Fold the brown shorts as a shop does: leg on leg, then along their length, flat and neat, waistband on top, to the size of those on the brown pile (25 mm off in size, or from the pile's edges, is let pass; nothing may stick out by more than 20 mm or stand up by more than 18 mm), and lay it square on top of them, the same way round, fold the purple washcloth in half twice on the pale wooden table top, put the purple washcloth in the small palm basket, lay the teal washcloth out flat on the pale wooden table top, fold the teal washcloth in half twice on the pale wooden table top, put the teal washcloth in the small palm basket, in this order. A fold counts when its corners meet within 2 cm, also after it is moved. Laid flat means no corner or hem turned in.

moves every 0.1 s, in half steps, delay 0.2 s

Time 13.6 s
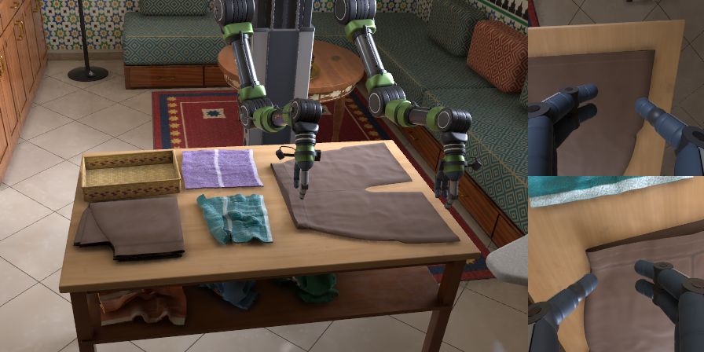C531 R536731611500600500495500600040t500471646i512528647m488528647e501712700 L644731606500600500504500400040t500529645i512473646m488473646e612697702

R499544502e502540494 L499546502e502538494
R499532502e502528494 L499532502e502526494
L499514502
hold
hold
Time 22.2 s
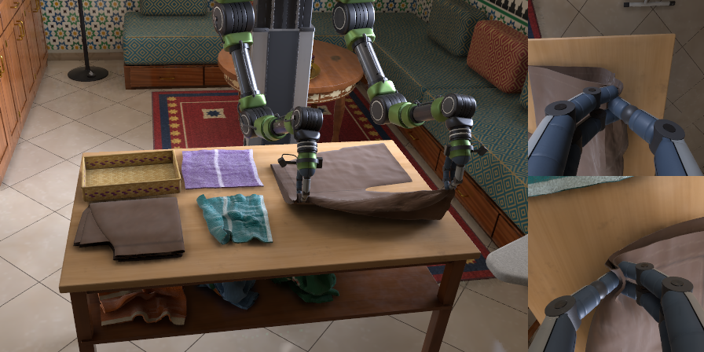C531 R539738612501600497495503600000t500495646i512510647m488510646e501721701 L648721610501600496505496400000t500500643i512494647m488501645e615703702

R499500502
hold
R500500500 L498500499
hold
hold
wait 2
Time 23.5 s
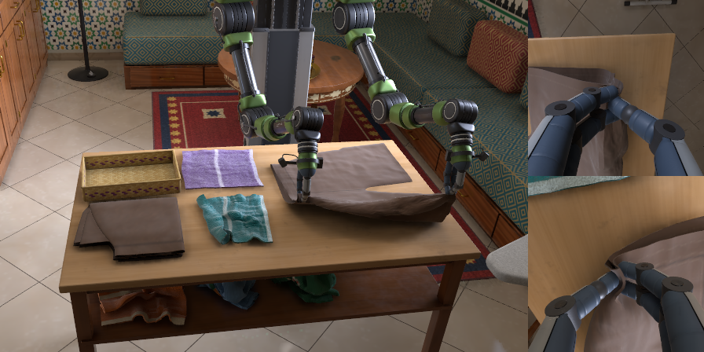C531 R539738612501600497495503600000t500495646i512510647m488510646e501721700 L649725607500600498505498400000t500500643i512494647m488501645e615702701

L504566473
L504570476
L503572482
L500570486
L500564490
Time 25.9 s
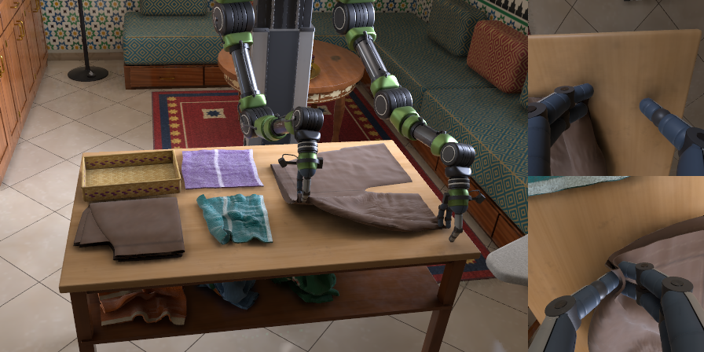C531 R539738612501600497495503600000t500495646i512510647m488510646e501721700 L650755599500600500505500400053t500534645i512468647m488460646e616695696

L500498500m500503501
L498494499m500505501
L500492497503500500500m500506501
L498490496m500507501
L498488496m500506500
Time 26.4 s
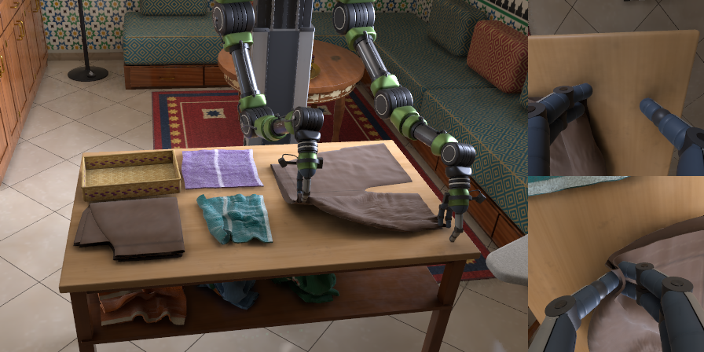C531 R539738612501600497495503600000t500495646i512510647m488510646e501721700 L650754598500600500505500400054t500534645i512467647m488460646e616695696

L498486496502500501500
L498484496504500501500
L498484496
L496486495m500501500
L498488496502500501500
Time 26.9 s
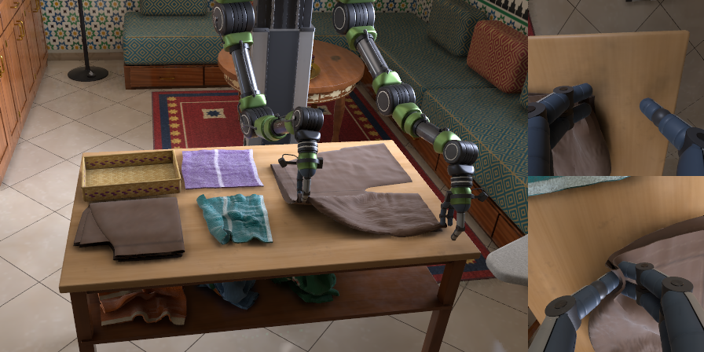C531 R539738612501600497495503600000t500495646i512510647m488510646e501721700 L651751597499600503505503400051t500534645i512467647m488466646e616691693

L497490498
L498492499503500500500
hold
hold
hold
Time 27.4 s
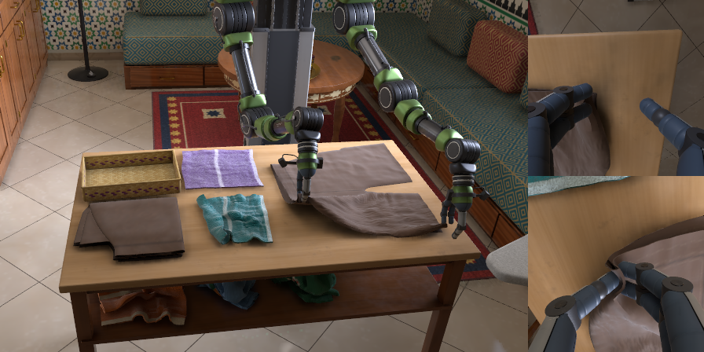C531 R539738612501600497495503600000t500495646i512510647m488510646e501721700 L650749596499600505505505400050t500534645i512467647m488467646e617686691

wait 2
L495492507
L493488510
L490482515
L490480518
L490478518
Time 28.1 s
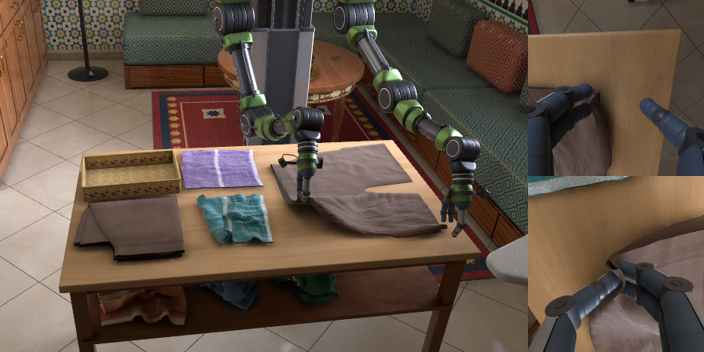C531 R539738612501600497495503600000t500495646i512510647m488510646e501721700 L650748596499600505505505400050t500534645i512467647m488467646e617687691

L491482516
hold
hold
hold
hold
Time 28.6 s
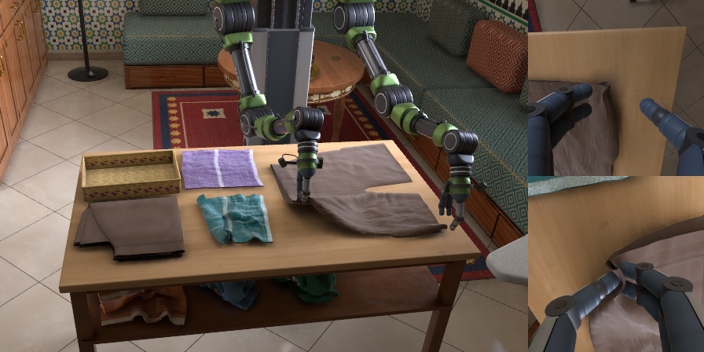C531 R539738612501600497495503600000t500495646i512510647m488510646e501721700 L649744599499600505505505400050t500534645i512467647m488467646e615693694

L512502511496500509500t500508500i500491500m500491500
L525504520495500518500t500517500i500483500m500483500
L541510532492500526500i500484500
L548512536489500529500
L550516540488500531500
L547518538488498531500m500498500
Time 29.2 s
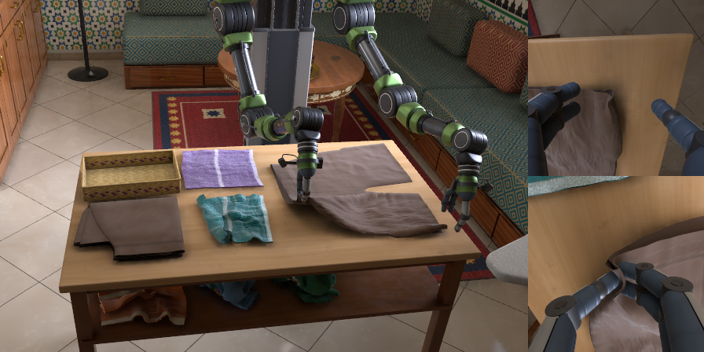C531 R539738612501600497495503600000t500495646i512510647m488510646e501721700 L652744602490600502505503400076t500547646i512454647m488454647e619693696

L539520532490498528500i500499500
L530520523493500520500
L517518514496500512500
L507514507
R497500500 L499512504
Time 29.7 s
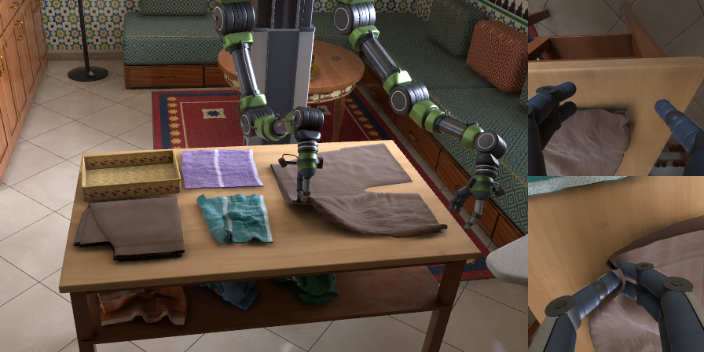C531 R539738612501600497495503600000t500495646i512510647m488510646e501721700 L662749609468595494505496400084t500551645i512450647m488450646e630692702

L498508503
hold
L499502502
hold
hold
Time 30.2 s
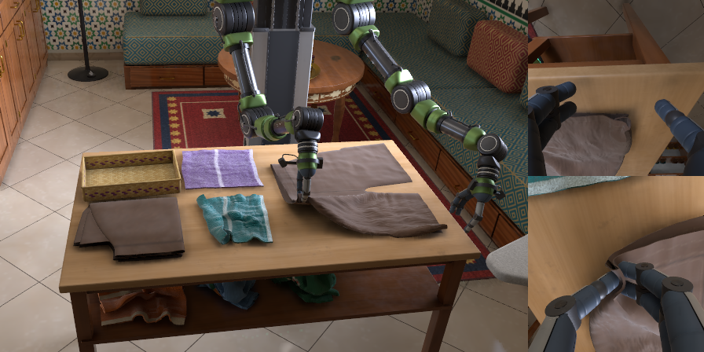C531 R539738611501600497495503600000t500495646i512510647m488510646e501721700 L663751610467594494506496400084t500551645i512450647m488450646e631691702

hold
L485498497501500496500t500491500i500508500m500509500
L473494493504500488500t500488500i500511500m500512500
L458494490505500482500t500488500i500511500m500512500
L455494488506500477500t500488500i500512500m500512500
L449498486507500476500t500488500i500512500m500512500
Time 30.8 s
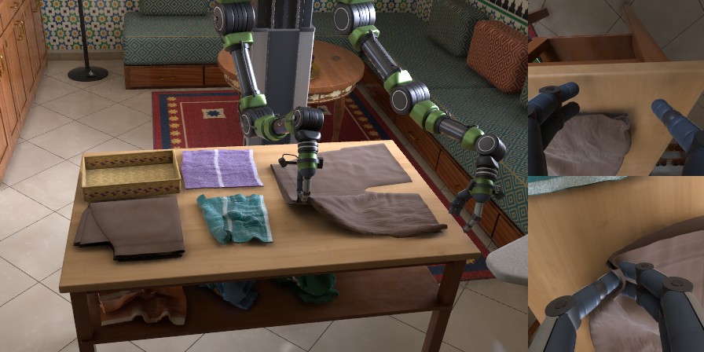C531 R539738612501600497495503600000t500495646i512510647m488510646e501721700 L661751609469595495506496400072t500545646i512455647m488456646e630693702

L450498484506500475500t500497500i500502500m500502500
L450502484507502476500t500487497i500510498m500510498
L453504487506502477500t500499500i500502500m500501500
L459504488507500480500t500487497i500511498m500510498
L465506490504500483500t500502501i500501501m500501501
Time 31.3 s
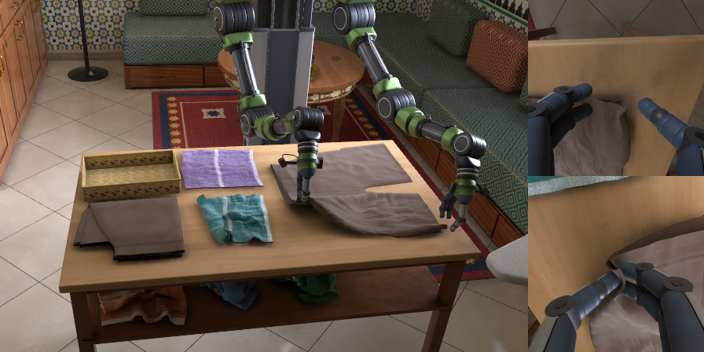C531 R539738611501600497495503600000t500495646i512510647m488510646e502721700 L651751605487599500505500400047t500532645i512467647m488468646e619700701

L476508493504500488500t500493499i500505499m500505500
L485510497t500505502i500498501m500498501
L493512500
L497512500t500505501
L497512500
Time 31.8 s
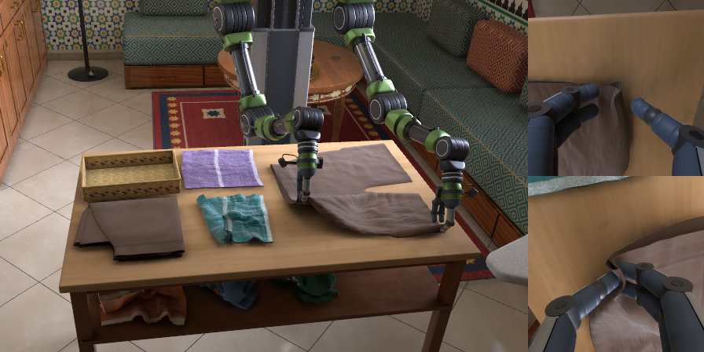C531 R539738611501600497495503600000t500495646i512510647m488510646e502721700 L645752603499600504505504400033t500524644i512474646m488474646e613701699

L497510500
hold
hold
hold
Lt500496500i500504500m500504500
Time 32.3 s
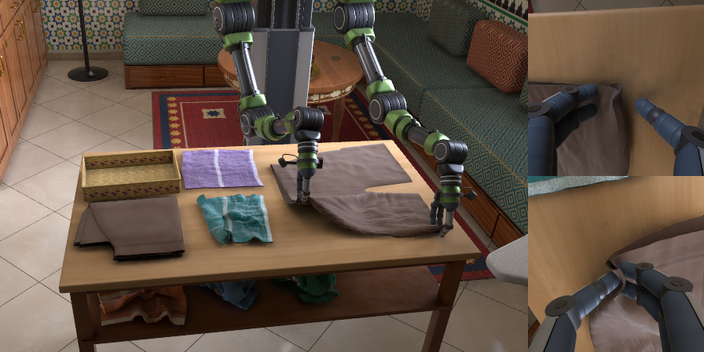C531 R539738611501600497495503600000t500495646i512510647m488510646e502721700 L645754603499600504505504400039t500529645i512472647m488472646e612701699

Lt500495500i500505500
Lt500495500i500505500m500504500
Lt500495500i500505500m500504500
Lt500495500i500505500m500504500
Lt500495500i500505500m500504500
Lt500495500i500505500m500504500
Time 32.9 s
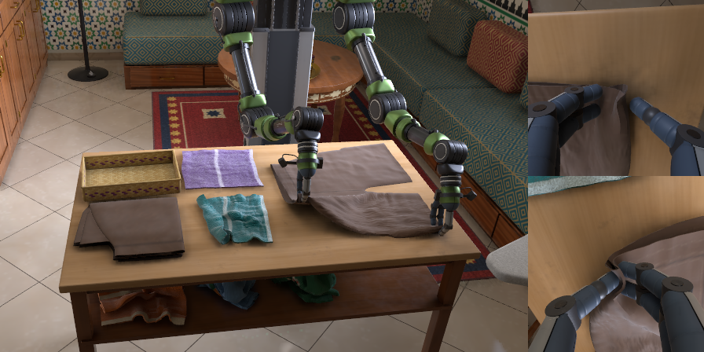C531 R539738611501600497495503600000t500495646i512510647m488510646e502721700 L645754603499600504505504400028t500523645i512478647m488477646e612701699

Lt500495500i500505500m500504500
Lt500495500i500505500m500504500
Lt500495500i500505500m500504500
Lt500495500i500505500m500504500
Lt500495500i500505500m500504500
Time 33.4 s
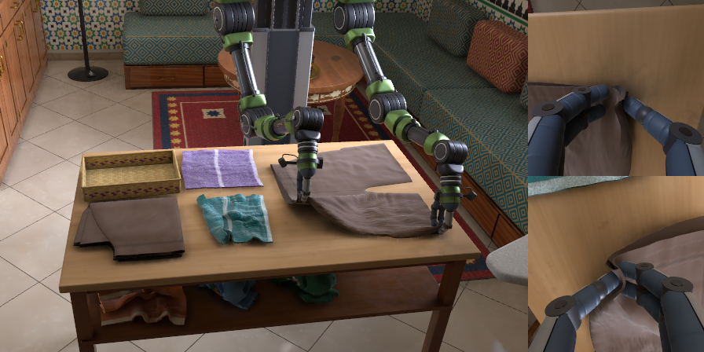C531 R539738611501600497495503600000t500495646i512510647m488510646e502721700 L645754603499600504505504400015t500516645i512485647m488483646e612701699

Lt500495500i500506500m500505500
Lt500495500i500506500m500505500
Lt500495500i500506500m500505500
Lt500495500i500506500m500505500
Lt500494500i500507499m500505500
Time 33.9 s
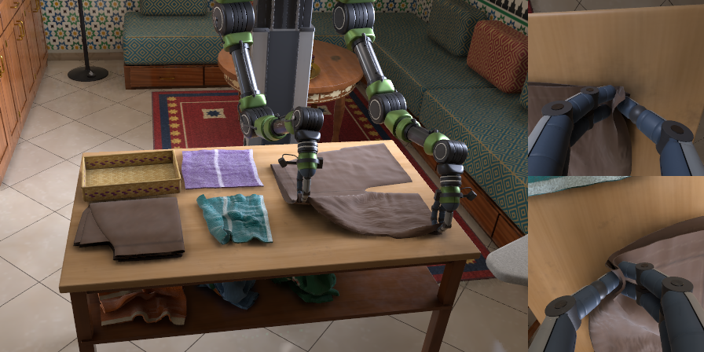C531 R539738611501600497495503600000t500495646i512510647m488510646e502721700 L645754603499600504505504400002t500509646i512492647m488488647e612701699

Lt500493500m500506500
Lt500498499i500505498m500506499
Lm500508499
Lm500508499
Lt500495498m500503499
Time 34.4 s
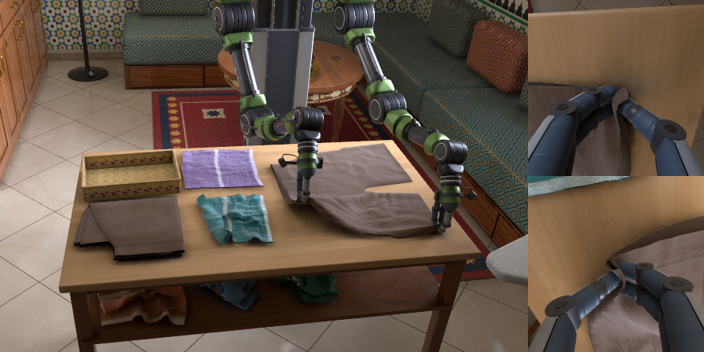C531 R539738611501600497495503600000t500495646i512510647m488510646e502721700 L645754603499600504505504400000t500507648i512492649m488491648e612701699

Lt500491497i500507497m500504497
Lt500488495i500509496m500506496
hold
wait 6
Rt500527483i500480490m500480490 L500490503498500499500
R498500503t500521488i500484493m500484493 L502480501
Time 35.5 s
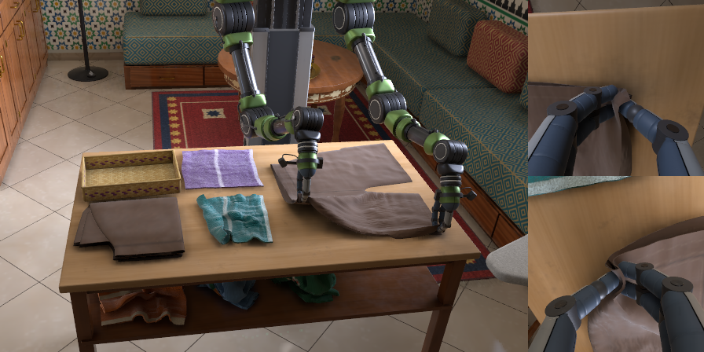C531 R539738611501600497495503600000t500495646i512510647m488510646e502721700 L645754603499600504505504400000t500507647i512493648m488493647e612701699

R498498503t500518491i500487495m500487495 L506468499498500499500
R497496505t500516492i500489495m500489495 L506458499497500498500
R498494506t500514493i500490496m500491496 L507448500
R498492506498500499500t500513494i500491497m500492497 L508444503496500499500
R497492508t500512495i500492497 L508438506496500499500
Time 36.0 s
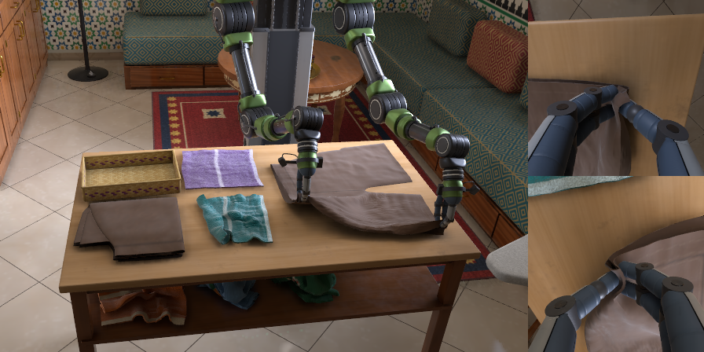C531 R539738612501600497495503600000t500495646i512511647m488510647e501721700 L646749603500600502505502400000t500507647i512494648m488493647e613701699

R497492508497500500500t500511495m500493497 L508434510496500499500
R496490509497500500500i500493497 L506432516496500499500
R496490509t500510495 L503430520496500499500
R496490509498500499500m500493498 L503432524496500499500
R498490510t500510496 L502432528496500499500
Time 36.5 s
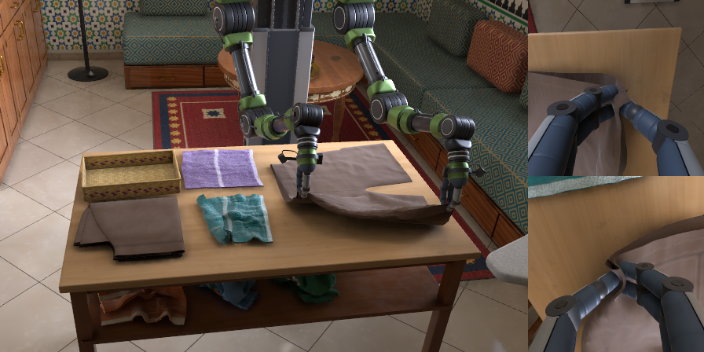C531 R539735613501600496495504600000t500495646i512511647m488510647e501722701 L648734604500600499505499400000t500507647i512494648m488493647e614701700

R498490510498500499500 L501436533496500499500
R498490510497500500500t500509496m500493498 L499438536496500499500
R496492509 L496444537496500499500
R497494508i500493498 L495450538496500499500
R497494508498500499500 L495458535
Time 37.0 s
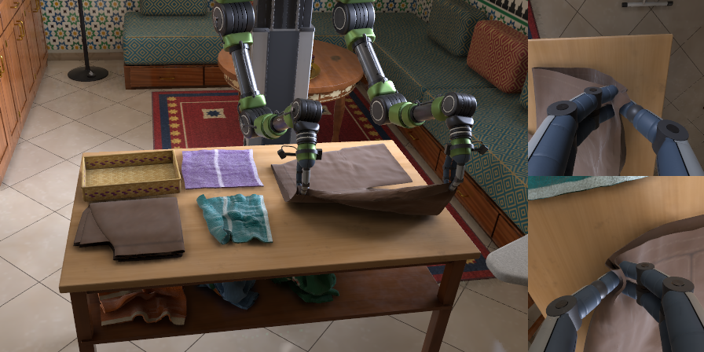C531 R538733615501600494495506600000t500495646i512511647m488511647e501722702 L648719611501600495505494400000t500507647i512494648m488493647e615703702

R498494506 L494462533498500499500
L495470528498500499500
R498498503i500493497 L496478524
L496488517
L497494508
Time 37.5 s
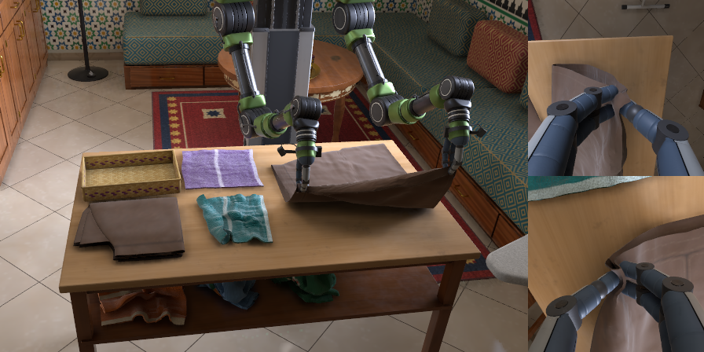C531 R538732616501600493495507600000t500495646i512511647m488510647e501723703 L647710618502600492505492400000t500507647i512494648m488493647e615706704

hold
hold
hold
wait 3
R498498503497500500500 L495490507496500499500
R497494505496500499500 L494480513494500498500
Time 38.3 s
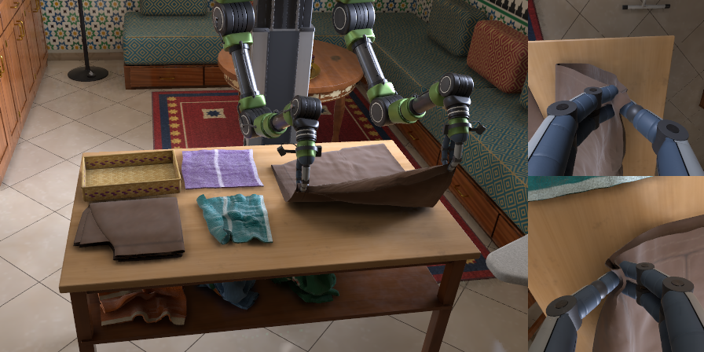C531 R538731616501600493495507600000t500495646i512511647m488511647e501723703 L647709619502600492505492400000t500507647i512494648m488493647e615706705

R496488509496500499500 L494472523494500498500
R495486514496500499500 L493468531496500499500
R495484521496500499500 L492466543496500499500
R494482525496500499500 L489464551494500498500
R493480527494500498500 L489462558493500500500
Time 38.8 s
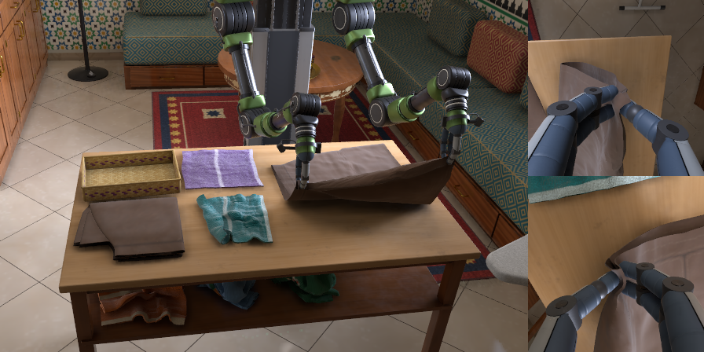C531 R538729618502600491495510599000t500495646i512511647m488511647e501724704 L646704623502599488505488401000t500507647i512494648m488493647e615708706

R492478529494500498500 L486462561493500500500
R491480530494500498500 L486464566493500500500
R493482531496500499500 L485468567494500498500
R493484531496500499500 L487472567496500499500
R493486531496500499500 L487476564496500499500
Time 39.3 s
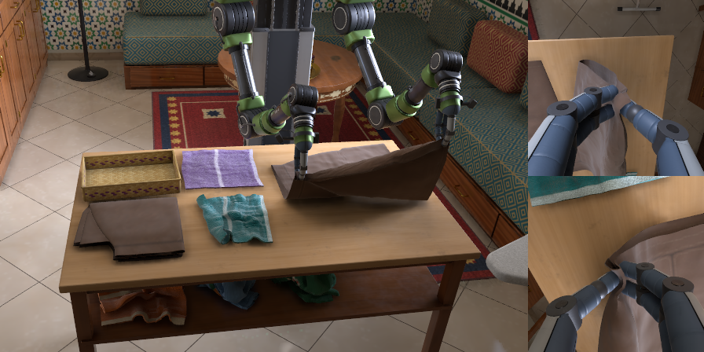C531 R536724624503599486496514599000t500495646i512511647m488511647e500726708 L644696636503598483505482402000t500507646i512494648m488493647e615712711

R492488529496500499500 L489480558496500499500
R493490524496500499500 L488484552496500499500
R493492520496500499500 L492490543
R496496517 L493492534498500499500
R498498510
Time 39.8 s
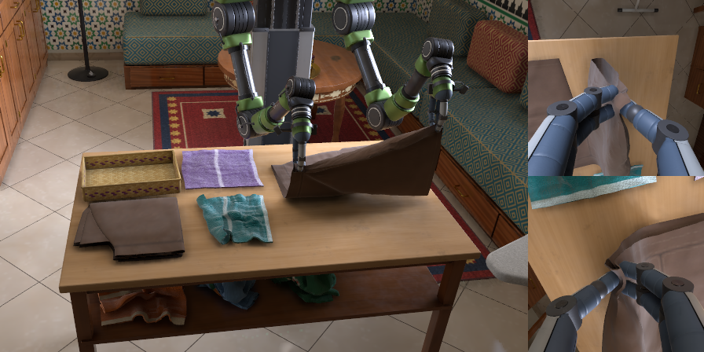C531 R535721630504598482496518598000t500495646i512511647m488511647e499728712 L641691649504598478505478403000t500507647i512494648m488493647e616715716

L496498509
hold
hold
hold
hold
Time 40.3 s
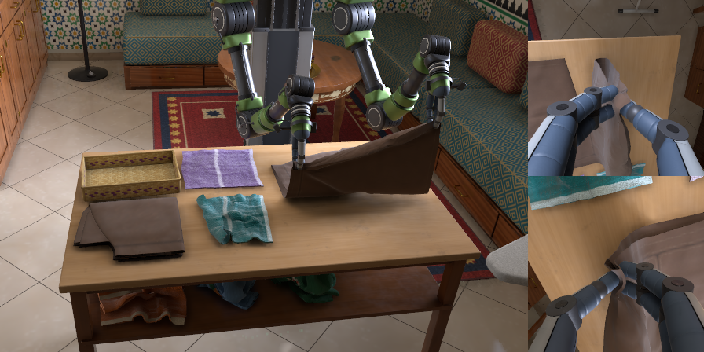C531 R535721631504598482496519598000t500495646i512511647m488511647e498729713 L641690652505597478504478403000t500507647i512494648m488493647e616716717

hold
B497500500
B487500500
B472500500
B458500500
L497492515497500500500 B450500500
B449500500
